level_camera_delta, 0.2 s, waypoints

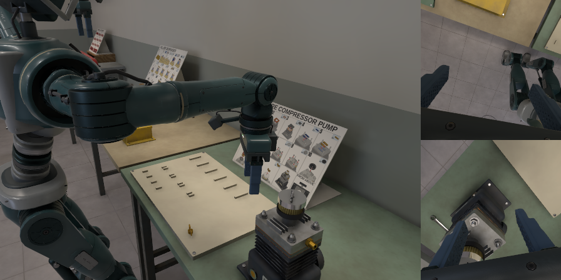R 93 353 583, -1 100 0, -3 0 100, 66. L -516 93 1309, 0 100 0, 60 0 -80, 110. Base. Camera 605, 0 40 92, 100 0 0

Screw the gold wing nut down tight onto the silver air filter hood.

R485514511501481500500 L500500500 B500500500
